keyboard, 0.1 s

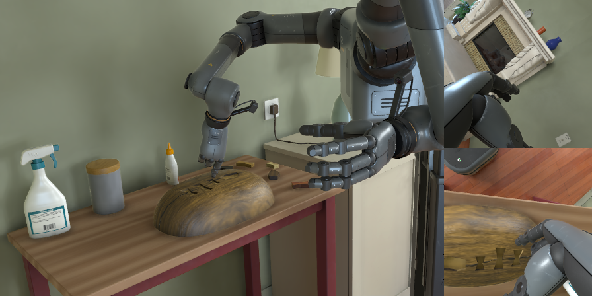R -60 444 1380, -24 51 83, -16 82 -55, 62, tips 17 -7 123, 28 100 126, 6 44 75, -13 40 67. L 115 229 732, -100 -3 5, 6 -7 100, 96, tips 17 13 122, 29 -106 123, 6 -107 125, -18 -107 121. Base. Camera 649, -2 29 96, 100 7 0

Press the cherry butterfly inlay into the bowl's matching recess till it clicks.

R> d6 w5 k1 q3 x18 thumb 0 3 -5 index 0 -2 0
